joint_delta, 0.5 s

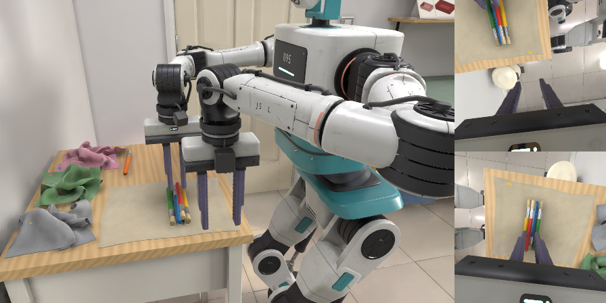R joints 84 1 -85 80 -97 94 -12, 439 63 859, 0 0 -100, 100 1 0, 21. L joints 89 66 -84 124 92 -94 -32, 370 275 891, 0 0 -100, -100 -1 0, 51. Torso joints 303. Base. Camera 471 790 1270, -19 -89 -41, -98 21 0

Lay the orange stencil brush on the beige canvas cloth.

R500610504532504497424504 B500500500
